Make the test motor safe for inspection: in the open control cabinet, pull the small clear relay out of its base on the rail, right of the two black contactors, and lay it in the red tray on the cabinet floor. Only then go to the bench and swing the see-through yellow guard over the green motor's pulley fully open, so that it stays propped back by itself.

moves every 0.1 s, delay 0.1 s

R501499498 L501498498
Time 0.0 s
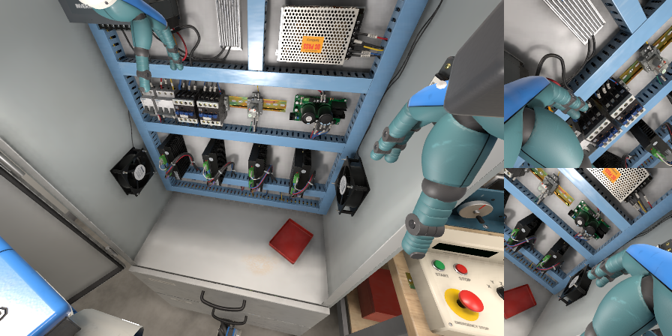C544 R537539283500600500523500597096t515488623i521606624m504606625e614493243 L456536355500600500476500403096t515512623i521394624m504394625e385523292

B495498500
B483492500
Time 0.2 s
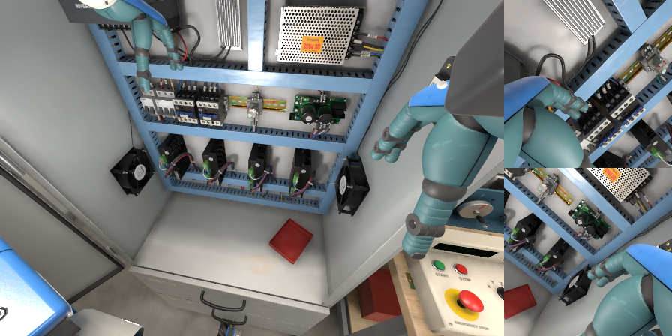C544 R537539283500600500523500597096t515488623i521606624m504606625e614493243 L456536355500600500477500403096t515512623i521394624m504394625e385523292

L501498497 B469486500
B460482500
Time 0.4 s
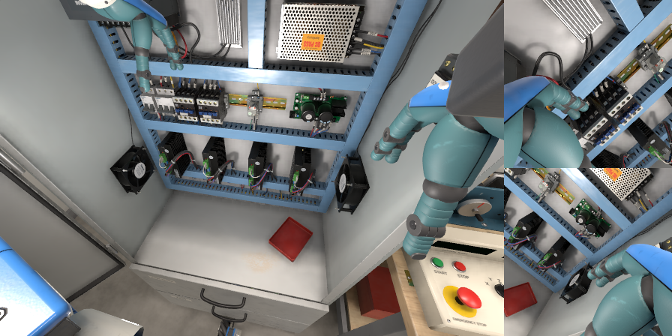C545 R538539282500600499523501597096t515488623i521606624m504606625e615493242 L456537354500600499477499403096t515512623i521394624m504394625e386523291

B460482500
B469486500
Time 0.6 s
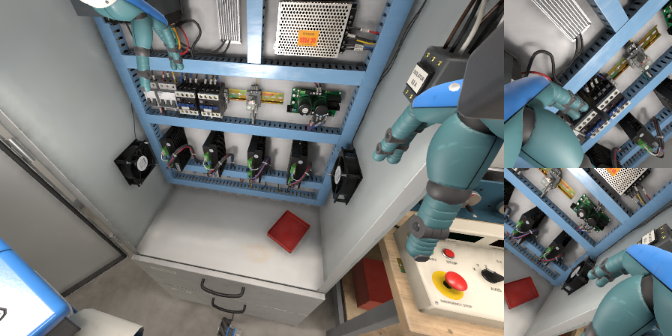C545 R538538282500600499523501597096t515488623i521606624m504606625e616493244 L457536354500600499477499403096t515512623i521394624m504394625e386523294

L502499500 B485493500
hold
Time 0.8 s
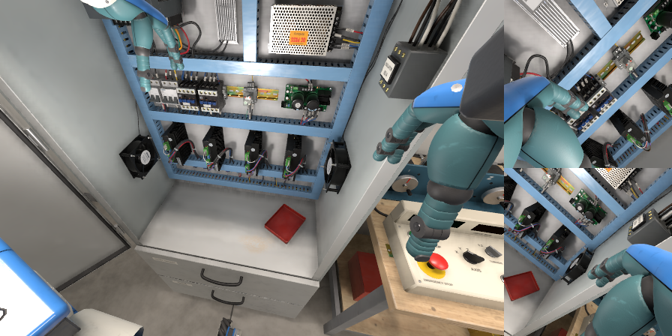C544 R538538283500600501523499597096t515488623i521606624m504606625e614494247 L456534355500600501476501403096t515512623i521394624m504394625e385523297

hold
hold
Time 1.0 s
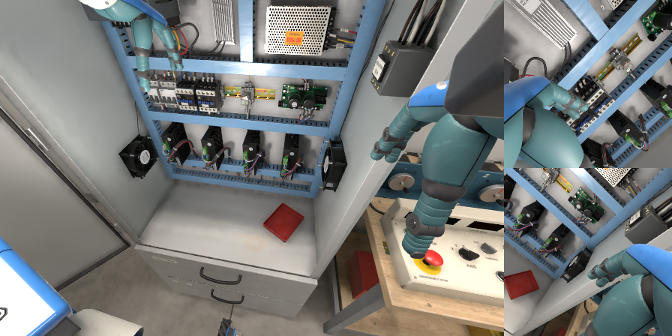C544 R537539283499600500523500597096t515488623i521606624m504606625e613494246 L456535355500600500477500403096t515512623i521394624m504394625e383523295

hold
hold
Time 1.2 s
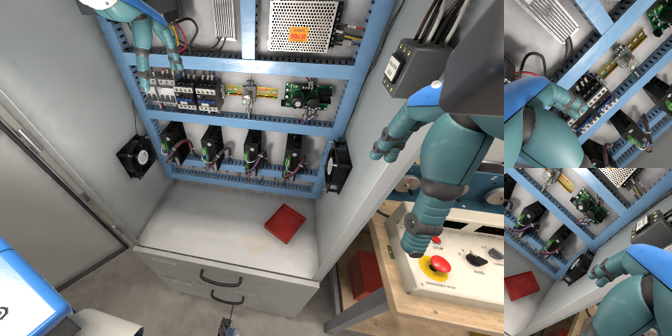C545 R537539283500600499523501597096t515488623i521606624m504606625e614493241 L456537355500600499477499403096t515512623i521394624m504394625e385523290

hold
hold
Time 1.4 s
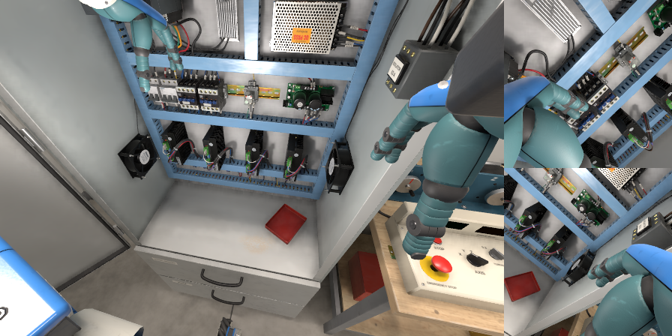C544 R537538283500600500523500597096t515488623i521606624m504606625e615493243 L456536355500600500476500403096t515512623i521394624m504394625e386523292

R504500501
hold
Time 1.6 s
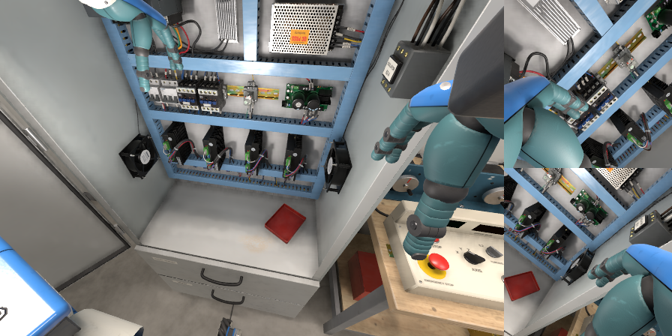C544 R538538283500600500523500597096t515488623i521606624m504606625e615493244 L456535355500600500476500403096t515512623i521394624m504394625e385523293

hold
L503500499503504501500t500495501i500505501m500506500
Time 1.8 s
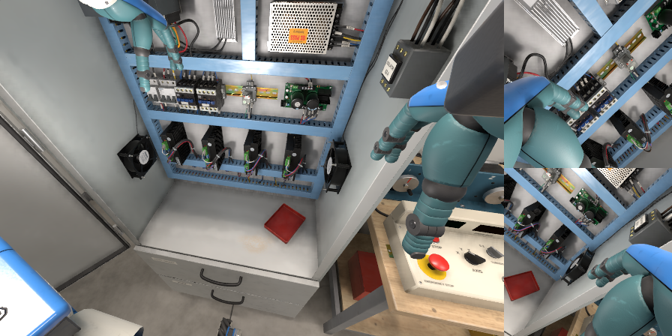C544 R537539283500600500523501597096t515488623i521606624m504606625e614493243 L456536355500600500477500403096t515512623i521394624m504394625e385523292

L507501499505509503500t500489501i500512501m500512500
L513503501508514505500t500488501i500514501m500512500
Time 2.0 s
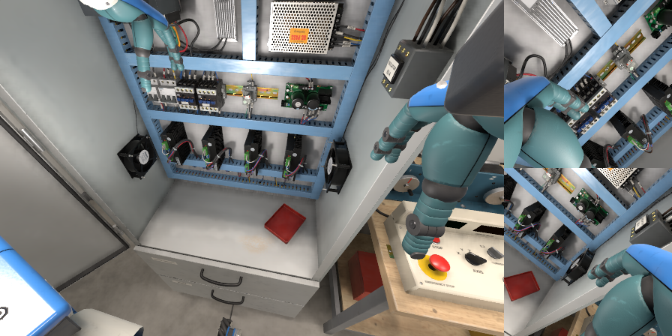C544 R537539283500600500523500597096t515488623i521606624m504606625e614493243 L457536355499600502474501404096t515509624i521398625m504397625e385523292

L516505504509516506500t500487500i500511500m500512500
L518506505510517506500t500488500i500511500m500512500
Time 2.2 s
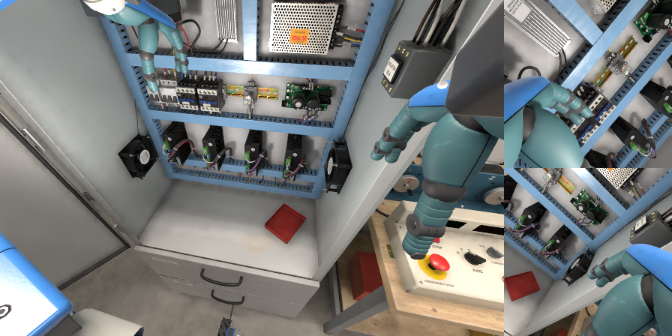C544 R537538283500600500523500597096t515488623i521606624m504606625e615493244 L459537356496600507464505407078t515500624i521408626m504406625e386524293

L517506505509517506500t500488500i500510500m500512500
L516506505509518506500t500489500m500504500
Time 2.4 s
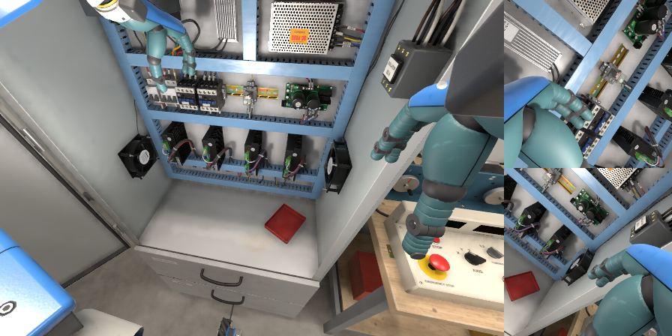C544 R537539283500600500523500597096t515488623i521606624m504606625e614493243 L462539358493599514454509412063t515493624i521415626m504414625e386524294

L516505505510518506500t500497500m500504500
L516505505510518506500t501488499i500509499m500505499
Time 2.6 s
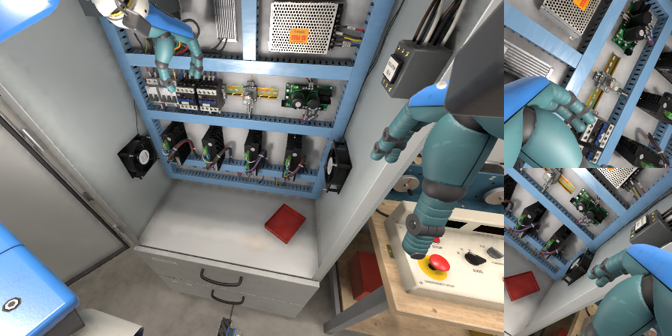C544 R537539283500600500523500597096t515488623i521606624m504606625e614493243 L465540359491597521443512419053t515486625i521419626m504417625e386525295

L517507505510518506500t502474495i499519497m500512498
L517507506510518506500t500502500i500498500m500500501
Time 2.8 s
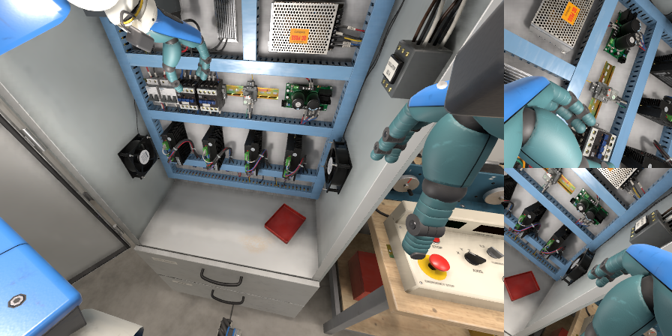C544 R537539283500600500523500597096t515488623i521606624m504606625e614493244 L468541361490595528433515427043t516481624i521424625m504421625e386526296

L516507506510517506500m500496501
L516507506510517506500t499516502
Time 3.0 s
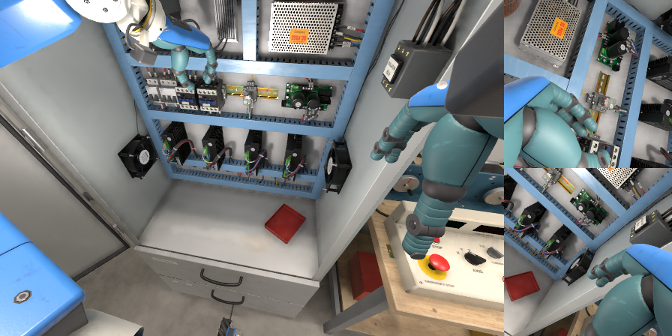C544 R537539283500600500523500597096t515488623i521606624m504606625e614493243 L472543363490593536424516437036t516476624i521426625m504423625e386528297

L516508507510518506500
L516508507509518506500
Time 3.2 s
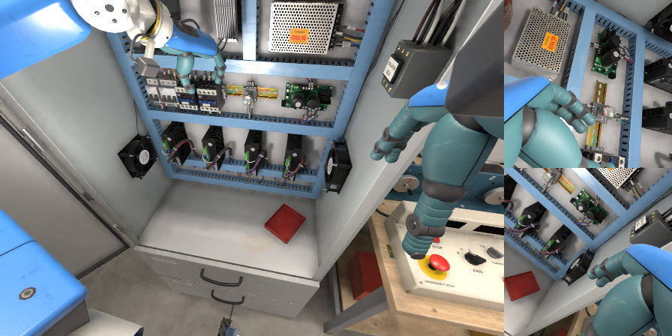C544 R537539283500600500523500597096t515488623i521606624m504606625e614493243 L475544364491590543417517447050t515485625i521420625m504420625e387529298

L516508508509517506500
L516509509510517506500
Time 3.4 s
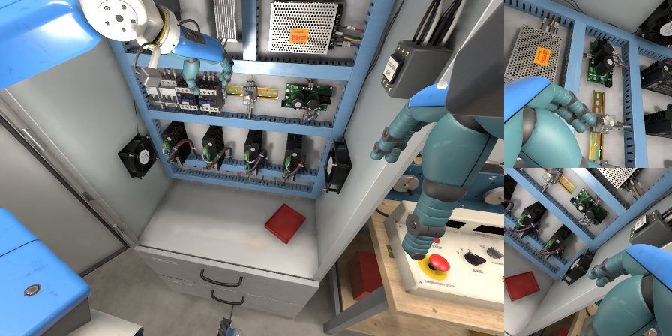C544 R537539283500600500523500597096t515488623i521606624m504606625e614493243 L478546366493587549410516459052t515487625i521420625m504419625e388531300

L516510510510518506500e505506508
L516510511510518506500e506507509
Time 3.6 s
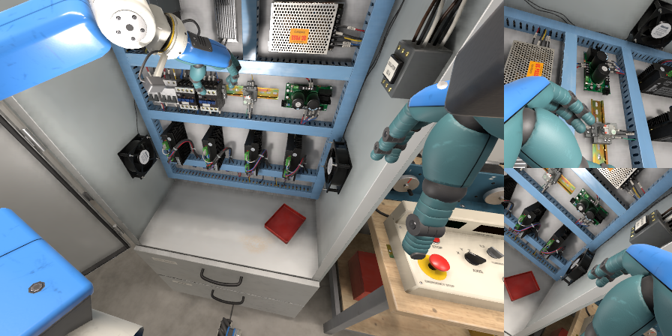C544 R537539283500600500523500597096t515488623i521606624m504606625e614493243 L481548369495583556406515470052t515487625i521420625m504419625e388532301

L516510512510518506500
L516512513510517506500
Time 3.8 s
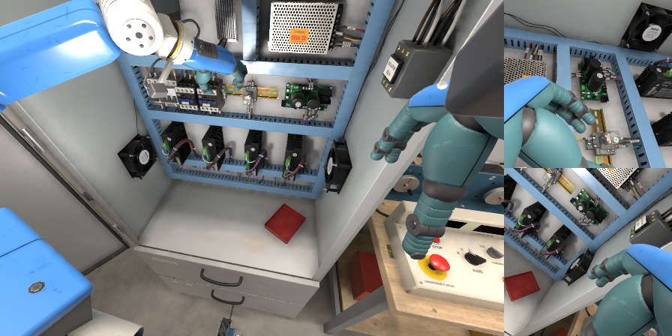C544 R537539283500600500523500597096t515488623i521606624m504606625e614493243 L484550371499579561402512483052t515487625i521420625m504419625e389533303

L517514515509517506500
L517516520509517506500
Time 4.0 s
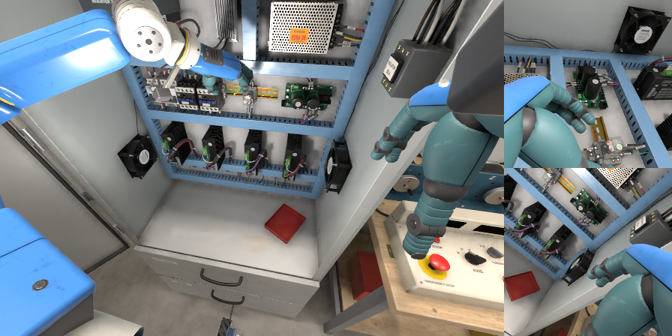C544 R537538283500600500523500597096t515488623i521606624m504606625e614493243 L487552374503575566401509495052t515487625i521420625m504419625e391536305

L517518524509517506500
L515519527508514505500
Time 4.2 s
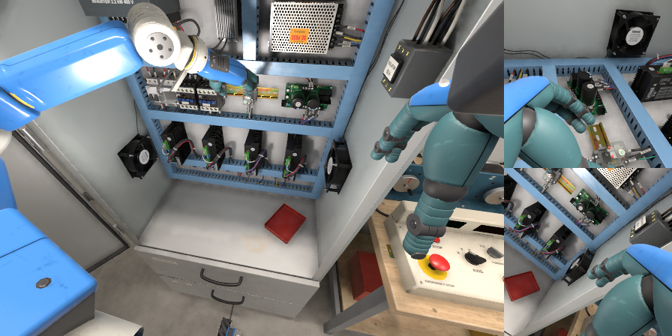C544 R537538283500600500523500597096t515488623i521606624m504606625e614493243 L491556379508571570400505507052t515487625i521420625m504419625e393539308

L513519527506509503500
L508512518503505501500
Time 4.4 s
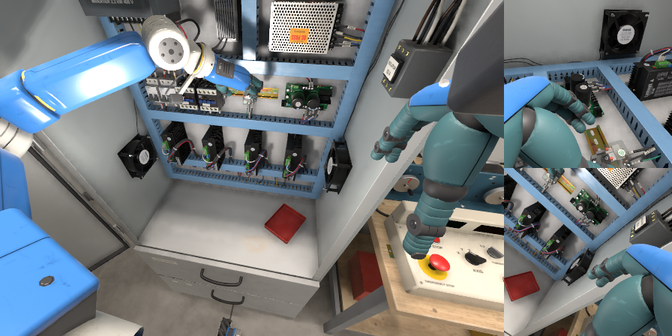C544 R537538283500600500523500597096t515488623i521606624m504606625e614493243 L494560384512568572401501516052t515487625i521420625m504419625e396542312

L503504506
hold
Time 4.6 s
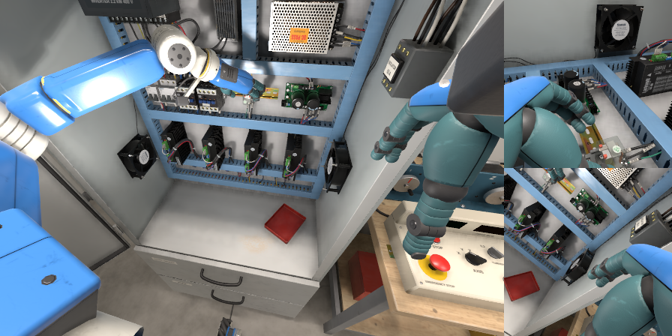C544 R537538283500600500523500597096t515488623i521606624m504606625e614493243 L495562388514567573402500519052t515487625i521420625m504419625e399545314

hold
hold
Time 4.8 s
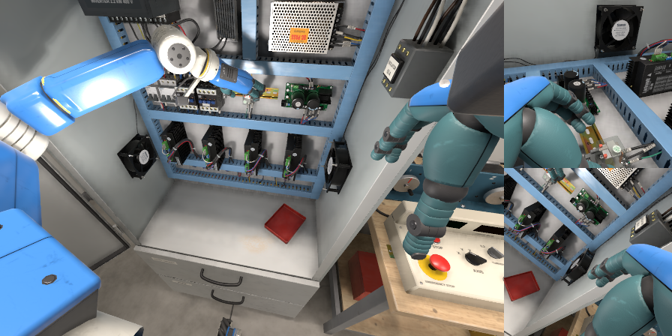C544 R537538283500600500523500597096t515488623i521606624m504606625e614493243 L495562388514567573402500519052t515487625i521420625m504419625e399545314

hold
hold
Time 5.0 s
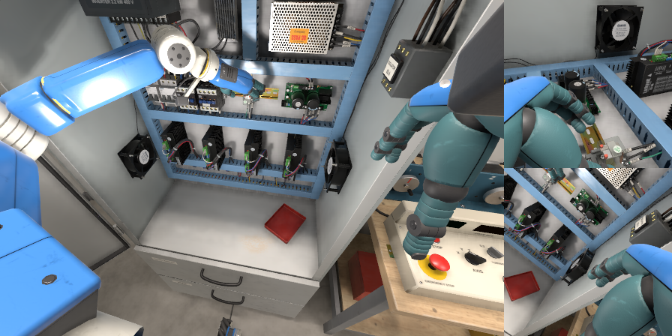C544 R537538283500600500523500597096t515488623i521606624m504606625e614493243 L495562388514567573402501519052t515487625i521420625m504419625e399545314

L501497499
L501497498
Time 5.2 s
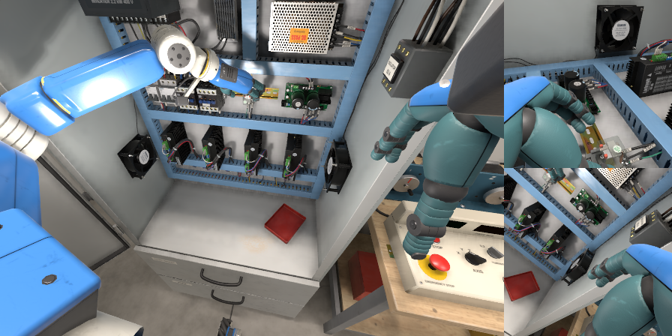C544 R537538283500600500523500597096t515488623i521606624m504606625e614493243 L495562388514567573402501519052t515487625i521420625m504419625e399545314

hold
hold
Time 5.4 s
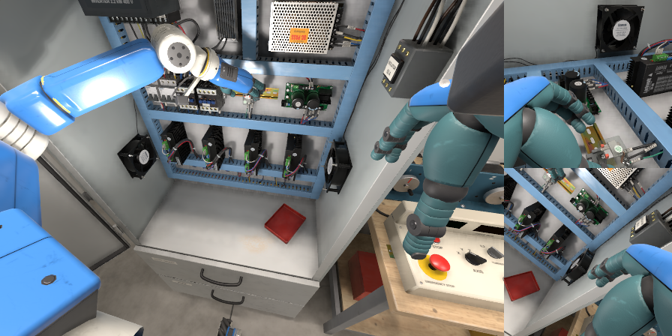C544 R537538283500600500523500597096t515488623i521606624m504606625e614493243 L495562388514567573402501519052t515487625i521420625m504419625e399545314

hold
hold
L503507509t500494500i500505500m500505500
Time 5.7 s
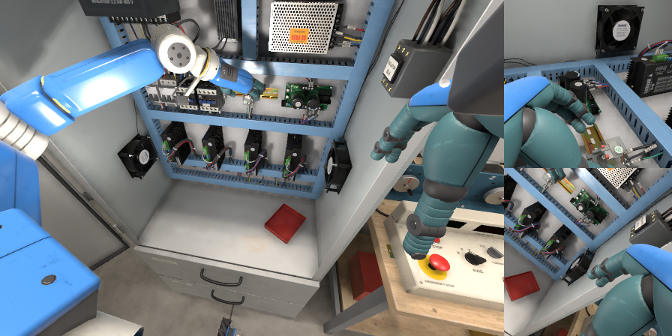C544 R537538283500600500523500597096t515488623i521606624m504606625e614493243 L495562388514567573402501519052t515487625i521420625m504419625e399545314

L505514518501500501500
L506518521t500494500i500505500m500505500
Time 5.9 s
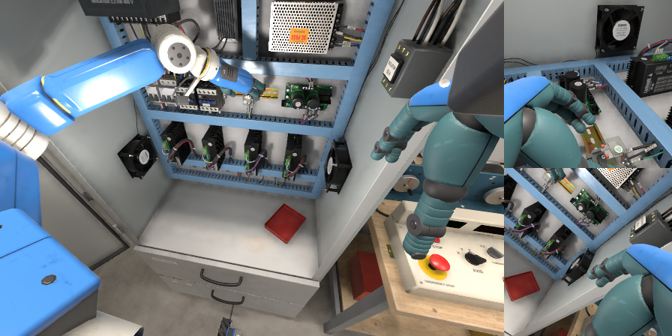C544 R537538283500600500523500597096t515488623i521606624m504606625e614493243 L495562389514567573402501519050t515486625i521421625m504420625e400545315

L505514517t500495500i500505500m500505500
L503508510t500496500i500505500m500505500
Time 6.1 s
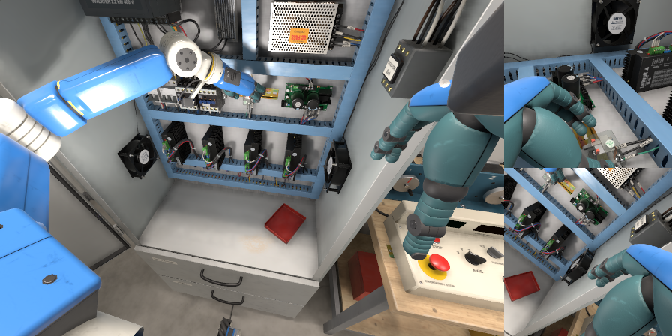C544 R537538283500600500523500597096t515488623i521606624m504606625e614493243 L496566393514567573402500519042t515481625i521424625m504424625e402548317

Lt500496500i500505500m500505500
Lt500495500i500505500m500505500
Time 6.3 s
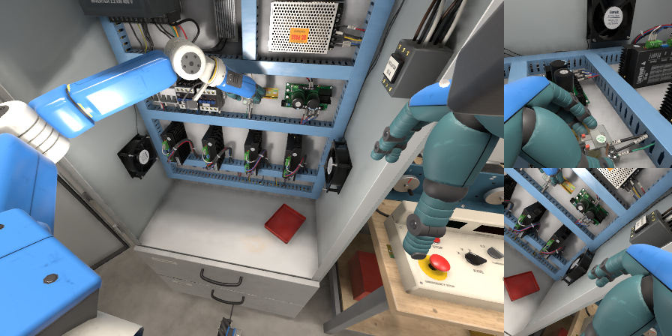C544 R537538283500600500523500597096t515488623i521606624m504606625e614493243 L497569396514567573402500519036t516479625i521428625m504428625e404549318

Lt499495500i500505500m500505500
Lt499495500i500505500m500505500
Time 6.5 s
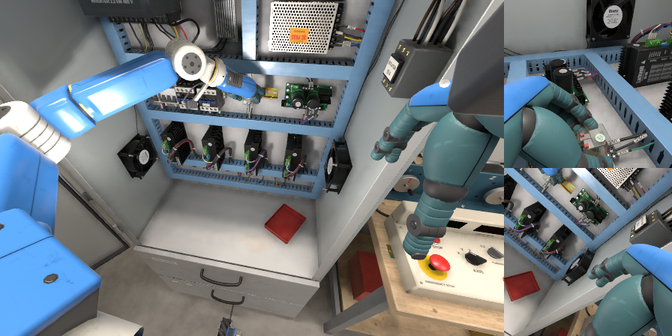C544 R537538283500600500523500597096t515488623i521606624m504606625e614493243 L497569396514567573402500519031t516476625i521431626m504431625e404549318

Lt500495500i500506500m500505500
Lt500494500i500501500m500500499
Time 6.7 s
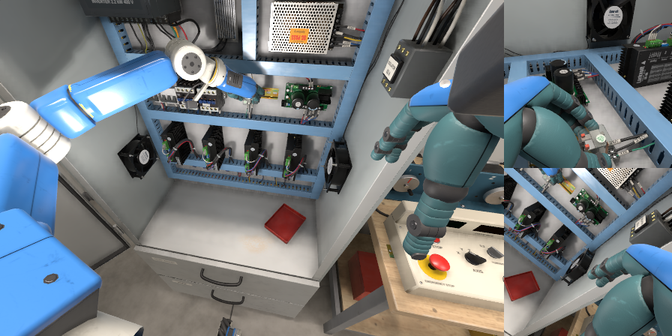C544 R537538283500600500523500597096t515488623i521606624m504606625e614493243 L497568396514567573402500519025t515473625i521433626m504433626e404549318

Lt501490497i500506498m500503498
Lt503473490i499517494m500509497
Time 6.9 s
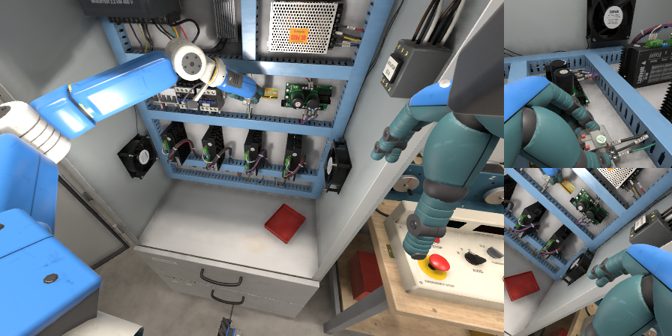C544 R537538283500600500523500597096t515488623i521606624m504606625e614493243 L497568396514567573402500519023t515473625i521434626m504434626e404549318

Lt505460480i499528488m500516494
L500498496t506457477i499531486m501517493
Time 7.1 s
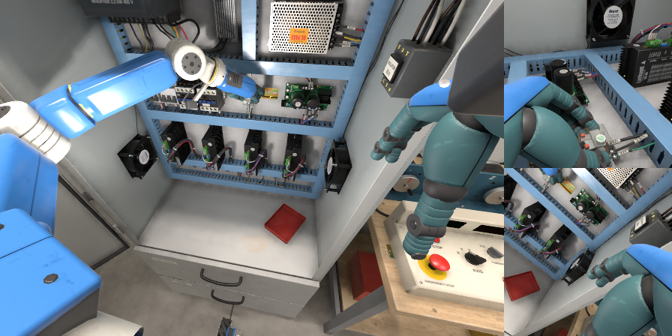C544 R537538283500600500523500597096t515488623i521606624m504606625e614493243 L497568396514567573402500519021t515470624i521434626m504434625e404549318

L500497493t506457477i501531486m501517493
L499497491
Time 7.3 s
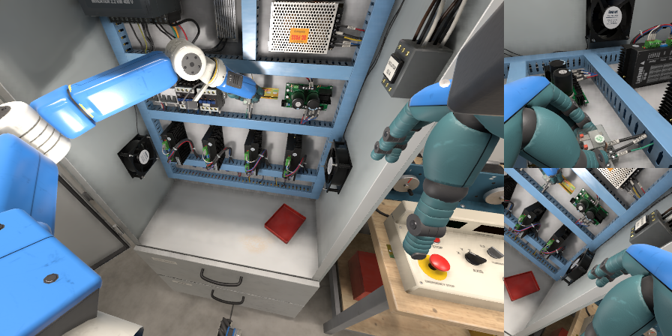C544 R537538283500600500523500597096t515488623i521606624m504606625e614493243 L497569396514567573402499519020t514469624i517435625m504435625e404549318

L499497488
L498497485
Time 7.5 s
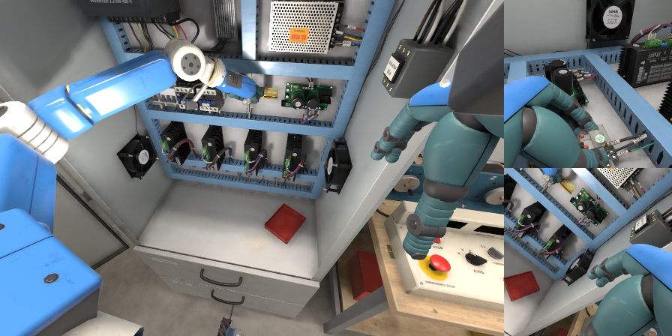C544 R537538283500600499523501597096t515488623i521606624m504606625e614493242 L497569395514567573402500519020t514469624i520435625m504435625e403549317

L497497483
L497497481e491494493
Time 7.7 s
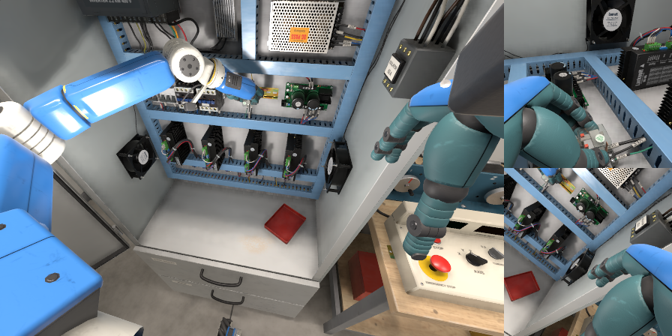C544 R537538283500600499523501597096t515488623i521606624m504606625e614493242 L497569393514567573402500519020t515469624i520435625m504435625e402549316

L497499478
L496499473
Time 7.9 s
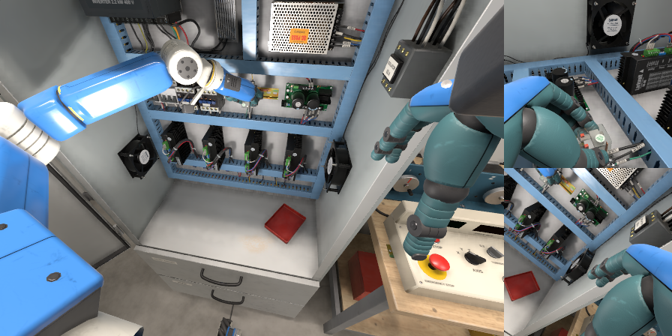C544 R537538283500600500523500597096t515488623i521606624m504606625e614493244 L496568390514567573402500519020t515469624i520435625m504435625e400548316

L495500471
L496498478
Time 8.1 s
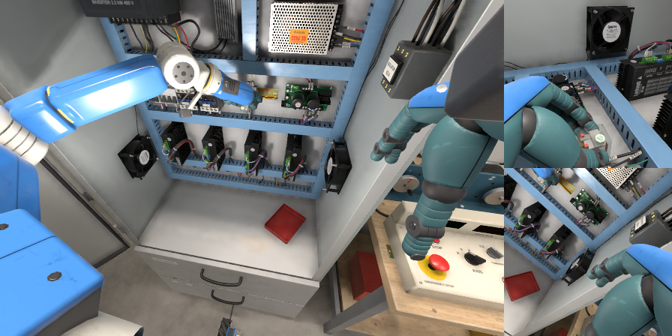C544 R537539283500600500523500597096t515488623i521606624m504606625e614493243 L495569385514567573402499519020t515469624i520435625m504435625e397547313

hold
hold
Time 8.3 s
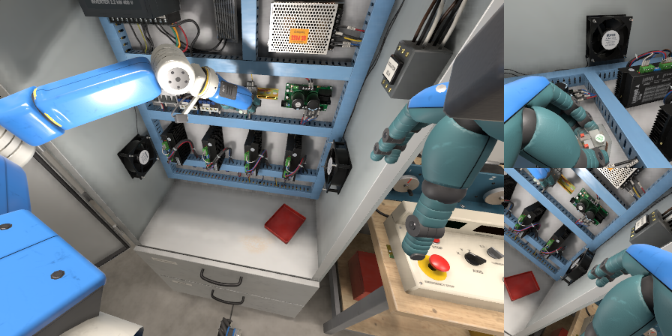C544 R537539283500600500523500597096t515488623i521606624m504606625e614493243 L494569380514567573402499519020t515469624i520435625m504435625e394546310

hold
hold
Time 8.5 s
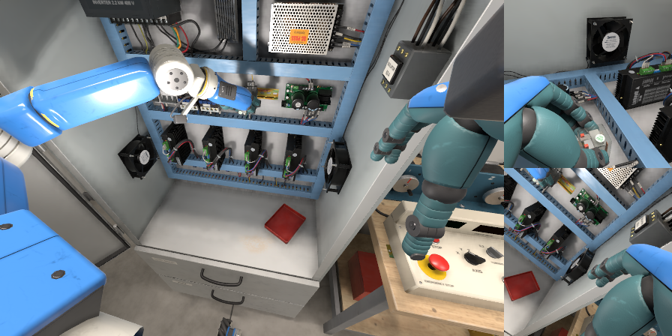C544 R537539283500600500523500597096t515488623i521606624m504606625e614493244 L494569380514567573402500519020t515469624i520435625m504435625e394546311

hold
L503503479t505460479i500529487
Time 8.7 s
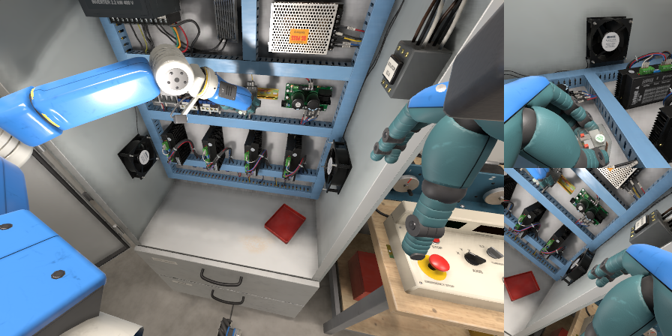C544 R537539283500600500523500597096t515488623i521606624m504606625e614493243 L494569380514567573402500519020t515469624i520435625m504435625e394546310

L505508460t504466484i500525490m500514494
L509517447t503470487i500522492m500512495
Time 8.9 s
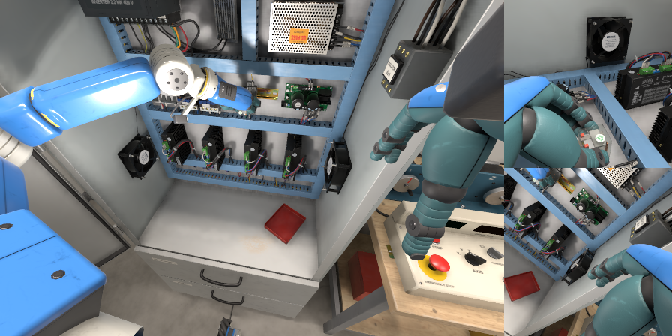C544 R537539283500600500523500597096t515488623i521606624m504606625e614493243 L495569378514567573402500519020t515469624i520435625m504435625e394546310

L512523447t503473489i500519493m501511496
L516532451t502475491i500518494m501510497
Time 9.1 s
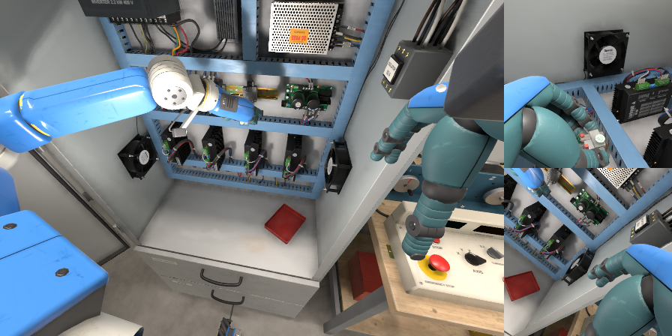C544 R537539283500600500523500597096t515488623i521606624m504606625e614493243 L496572368514567573402499519020t515470624i520435625m503435625e391546307

L519539457t502477492i500517495
L522546465t502478493i500516495m500509497
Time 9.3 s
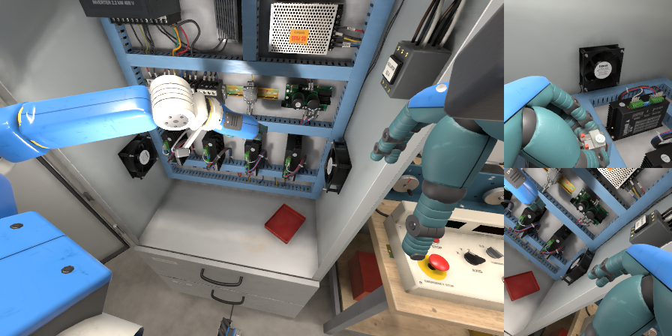C544 R537539283500600500523500597096t515488623i521606624m504606625e614493244 L499578359514566574402499519020t515470624i521435625m504434626e391548307

L523549472i500515495
L524551478t502478493
